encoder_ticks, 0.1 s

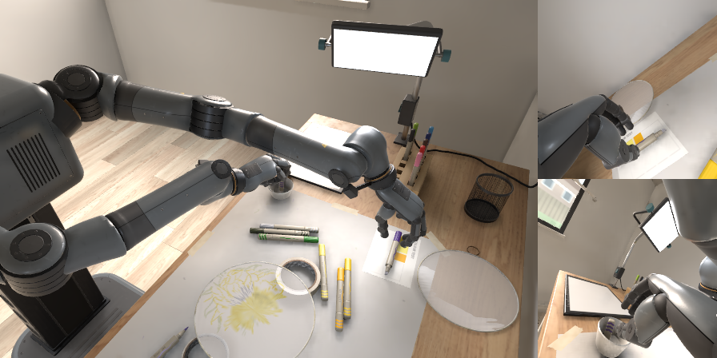R joints 78 -7 -72 58 -162 19 -111, 464 432 72, 15 62 -77, 52 61 59, 24, tips 17 26 123, 25 67 124, 6 67 124, -13 42 61. L joints 64 44 -46 45 60 -56 15, 795 381 72, 0 0 -100, -100 -7 0, 27, tips 17 -25 124, 25 -68 125, 6 -68 125, -13 -41 61. Torso joints 504. Camera 831 -209 686, -40 65 -64, 86 50 -2
2935,1965,1227,2712,210,2266,789,24,17,26,123,25,67,124,6,67,124,-13,42,61,2780,2549,1524,2562,2726,1416,2222,27,17,-25,124,25,-68,125,6,-68,125,-13,-41,61,504

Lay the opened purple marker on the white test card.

2941,2071,1228,2867,236,2323,801,23,17,26,123,26,67,125,6,66,124,-13,41,66,2777,2609,1516,2643,2748,1382,2248,26,17,-25,124,26,-68,125,6,-69,125,-13,-40,66,503
